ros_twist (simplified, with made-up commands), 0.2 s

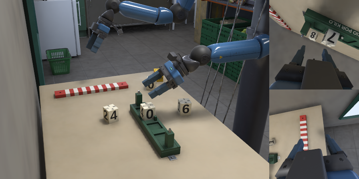R 641 -273 178, 54 11 -84, 7 -99 -8, 78. L 509 147 127, 83 -15 -53, 1 97 -25, 61. Base. Camera 868 1059 579, -28 -86 -42, -95 32 -1

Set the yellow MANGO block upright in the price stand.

right_twist: {linear: {x: 0.000, y: 0.000, z: 0.000}, angular: {x: 0.00, y: 0.00, z: 0.00}}
right_gripper: {position: 0.078}
left_twist: {linear: {x: -0.088, y: -0.175, z: -0.003}, angular: {x: -1.07, y: 0.54, z: -0.02}}
left_gripper: {position: 0.074}
cmd_vel: {linear: {x: 0.000, y: 0.000}, angular: {z: 0.00}}
